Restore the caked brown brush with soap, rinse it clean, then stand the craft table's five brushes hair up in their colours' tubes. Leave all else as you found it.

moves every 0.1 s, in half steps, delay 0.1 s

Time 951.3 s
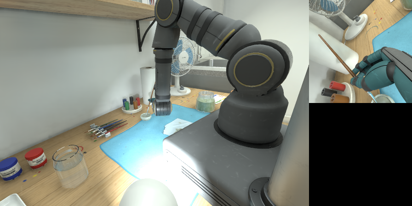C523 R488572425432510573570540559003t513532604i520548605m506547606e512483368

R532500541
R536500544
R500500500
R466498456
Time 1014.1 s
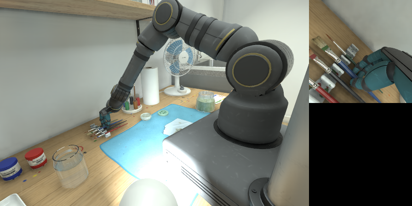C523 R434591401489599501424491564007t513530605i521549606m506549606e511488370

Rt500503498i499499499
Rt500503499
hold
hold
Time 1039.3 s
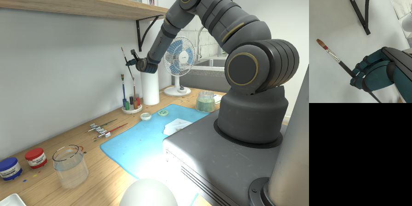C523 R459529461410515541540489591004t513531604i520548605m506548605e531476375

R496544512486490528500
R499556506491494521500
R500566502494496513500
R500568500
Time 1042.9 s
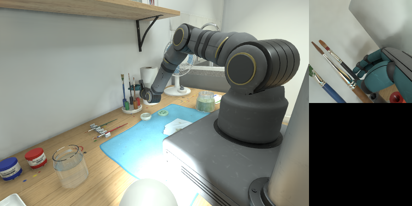C523 R458564461407504536536501593013t512527605i520552605m506553606e527502388

Rm499500500
R504498499
R509496497
R517492495
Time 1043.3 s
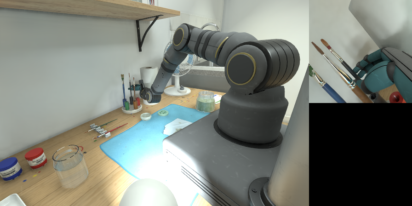C523 R459564461407504536536501593013t512527605i520552605m505553606e527502388

R522484491
R524466490
R522446489
R517416495
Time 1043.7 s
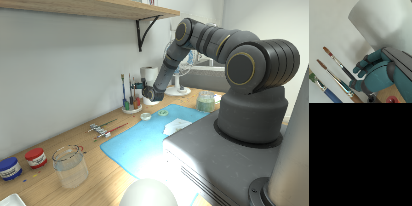C523 R462559459407504536536501593013t512527605i520552605m505553606e530496387

R510394498
R502382498500498498500
R500386498501494494500
R499404496504490486500
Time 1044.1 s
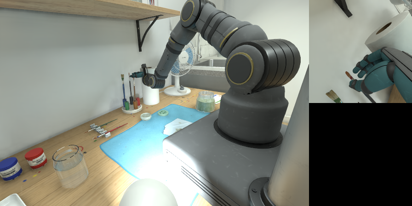C523 R464539459406505535535500594013t512527605i520552605m505553606e534481381

R497426493507486479500
R492452487511482471500
R487474478511480467500
R481490467511478465500
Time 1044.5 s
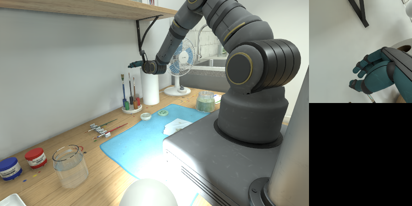C523 R462530456405518527525491596013t512527605i520552605m505553606e537473375

R476500458512476463500
R472508447512476463500
R469514439510476461500
R466522432510476461500
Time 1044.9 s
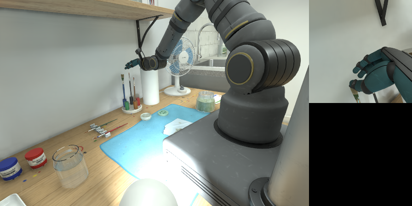C523 R458531447409538515508480598013t512527605i520552605m505553606e536469370

R465526426510476461500
R466532422510476463500
R466536418512476463500
R466542418510476463500
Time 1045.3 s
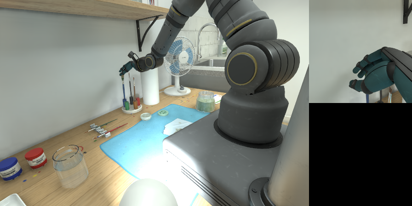C523 R452536435417555507491475596013t512527605i520552605m505553606e535466366

R468546416510476463500
R470552416510474463500
R472554417510474463500
R476558419510476463500
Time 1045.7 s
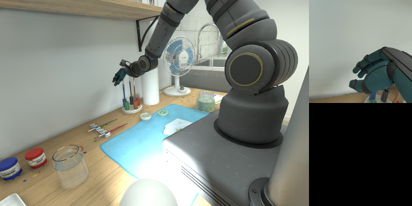C523 R447547418433574499468473591013t512527605i520552605m505553606e530465361

R478560420510476463500
R483562425510476463500
R487564429510474463500
R492564436510474463500
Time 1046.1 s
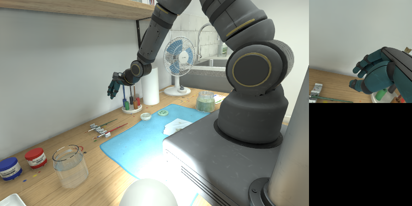C523 R444558404452588495450477583013t512527605i520552605m505553606e524465357

R495566443510474461500
R499564453510476461500
R500562462510476463500
R500558472507478467500
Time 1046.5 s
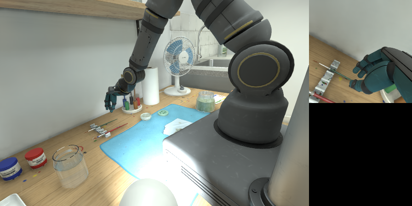C523 R444570395474597495433486573013t512527605i520552605m505553606e516468353

R499552480507480471500
R500540490505484479500
R501528496504490484500
hold
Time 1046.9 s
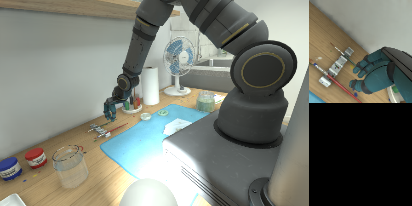C523 R444578392489599497424494565013t512527605i520552605m505553606e511472352

hold
R500500500
hold
hold
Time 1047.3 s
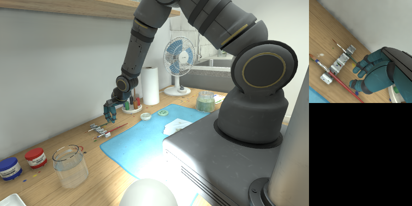C523 R444579392491600497424495564013t512527605i520552605m505553606e510472351

R502504502
R500512500
R500524500
R498534498
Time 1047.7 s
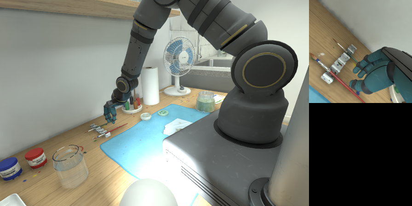C523 R444581392491600497424495564013t512527605i520552605m505553606e509474351

R498540498
R496544497
R498538498
R498530498
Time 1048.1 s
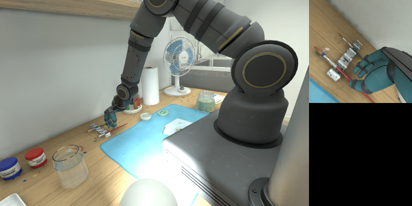C523 R443589391491600497424495565013t512527605i520552605m505553606e505478352

R498518500
R500510500
hold
hold
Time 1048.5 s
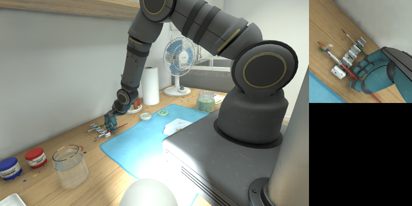C523 R443591391491600497424495565013t512527605i520552605m505553606e504480353

hold
Rt500506500i500495500m500494500
hold
Rt500506500i500494500m500494500
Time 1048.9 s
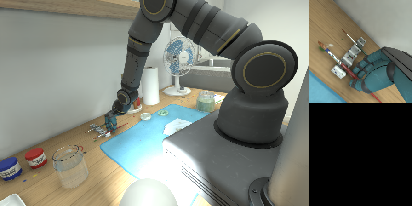C523 R443591391491600497424495565006t512530605i520549606m505549606e504480353

Rt500504500i500494500m500494500
Rt501503499i500499499m500498499
hold
Ri499500499
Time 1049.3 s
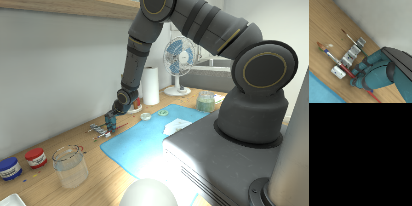C523 R443591391491600497424495565004t512530605i521547606m505547606e504480353

Rt500503499
hold
hold
R500494502t500504498i500498499
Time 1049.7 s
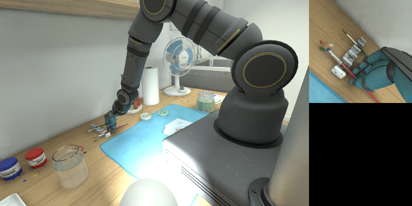C523 R443591391491600497424495565004t513531605i520548606m505547606e504480353

R500484500
R502470500
R502458500t500504499
R502458502
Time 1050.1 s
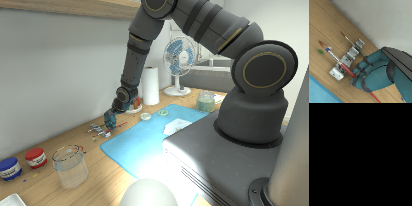C523 R443588391491600497424495565004t512531604i520547605m505547606e505479352

R500466502
R502480502
hold
hold
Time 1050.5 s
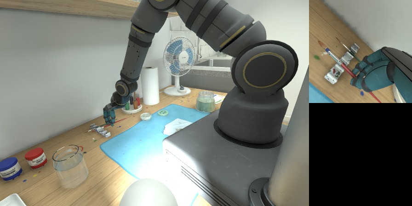C523 R443583391491600497424495565004t512531604i520547605m505547606e508475351

R500498500
hold
hold
R504492503500502502500
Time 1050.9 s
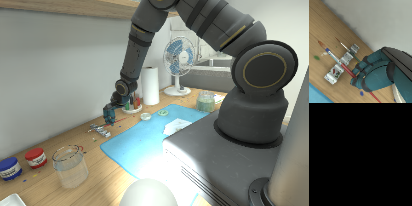C523 R443582391491600497424495565004t512531604i520547605m505547606e508475351

R505484505501504504500
R514472512503512507500
R526466518504520511500
R542462531506528515500
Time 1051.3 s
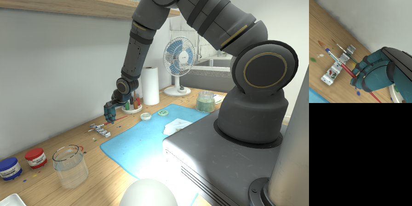C523 R444579392488599499427492568004t512531604i520547605m505547606e509473350

R556462541507534521500
R569464553508536524500
R577464563508536526500
R586466572508536526500
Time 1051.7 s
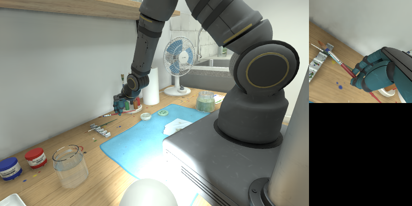C523 R454573400476597507443481580004t512531604i520547605m505547606e512469346

R589468577510534528500e529488519
R591468581510534530500e527492524
R588468582509532532500e524496528
R586468584509530534500
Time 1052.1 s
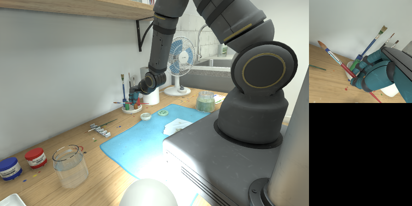C523 R471566415460590520469466589004t512531604i520547605m505547606e519465351

R582470584509528534500
R575470580509526536500
R565470577508524538500
R554470571508522538500
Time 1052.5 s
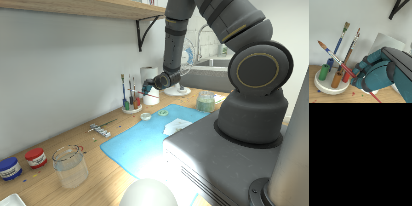C523 R484560430446578532492458590004t512531604i520547605m505547606e523467358

R542470567508522540500
R531472559506520539500
R522474554504518541500
R509476548503516543500
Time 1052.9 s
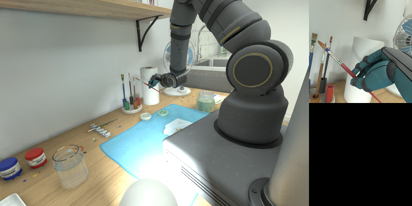C523 R490554441434562542514455588004t512531604i520547605m505547606e524470364

R498480542501514543500
R485482534499512544500
R476484527497512544500
R468488521497510544500
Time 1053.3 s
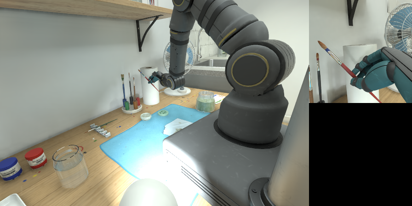C523 R488551447424545547530460587004t512531604i520547605m505547606e524473368

R461490516495508544500
R455496513491506543500
R452498511489506543500
R450504512487504543500
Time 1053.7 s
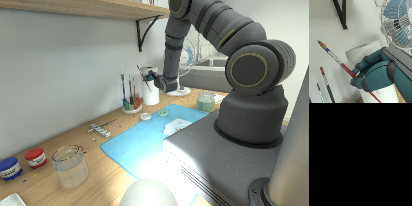C523 R480549451416523550545475586004t512531604i520547605m505547606e522478372

R449510514487504543500
R455514517486502538500
R461516518487502532500
R471512518490500525500
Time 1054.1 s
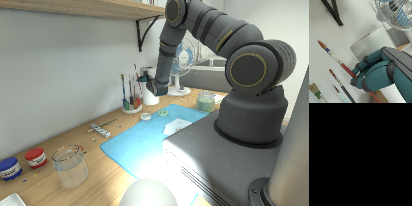C523 R472550453414508550549492587004t512531604i520547605m505547606e520482374

R480510513493500517500
R491504509
hold
Rt501504499m500498498
